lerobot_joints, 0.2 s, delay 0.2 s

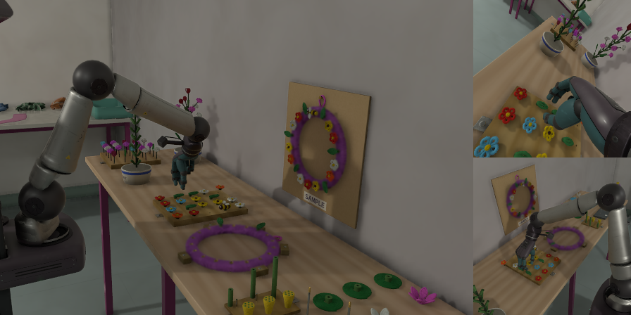R joints 30 25 33 96 27 61 -96, 499 85 74, 0 0 -100, 10 99 0, 28, tips 15 25 125, 24 69 125, 7 69 125, -10 40 66, -21 39 60. Torso joints 466. Base. Camera -92 -1206 557, 51 82 -26, 85 -52 3
{"j1.pos": 29.6, "j2.pos": 25.4, "j3.pos": 33.4, "j4.pos": 95.7, "j5.pos": 26.6, "j6.pos": 60.8, "j7.pos": -96.1, "grip.pos": 29, "thumb_x.pos": 14.7, "thumb_y.pos": 25.3, "thumb_z.pos": 124.6, "index_x.pos": 24.1, "index_y.pos": 68.7, "index_z.pos": 125.5, "middle_x.pos": 6.6, "middle_y.pos": 68.5, "middle_z.pos": 125.3, "ring_x.pos": -10.1, "ring_y.pos": 40.1, "ring_z.pos": 66.0, "little_x.pos": -21.0, "little_y.pos": 39.1, "little_z.pos": 59.6, "t1.pos": 465.8, "forward.pos": 0.0, "left.pos": 0.0, "turn_left.pos": 0.0}

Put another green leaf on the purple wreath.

{"j1.pos": 29.0, "j2.pos": 26.1, "j3.pos": 33.7, "j4.pos": 95.3, "j5.pos": 26.0, "j6.pos": 61.2, "j7.pos": -96.9, "grip.pos": 29, "thumb_x.pos": 14.8, "thumb_y.pos": 25.8, "thumb_z.pos": 124.5, "index_x.pos": 24.2, "index_y.pos": 69.3, "index_z.pos": 125.5, "middle_x.pos": 6.6, "middle_y.pos": 68.6, "middle_z.pos": 125.2, "ring_x.pos": -10.2, "ring_y.pos": 39.9, "ring_z.pos": 66.0, "little_x.pos": -20.9, "little_y.pos": 39.0, "little_z.pos": 59.5, "t1.pos": 465.8, "forward.pos": -0.2, "left.pos": 0.1, "turn_left.pos": 0.0}
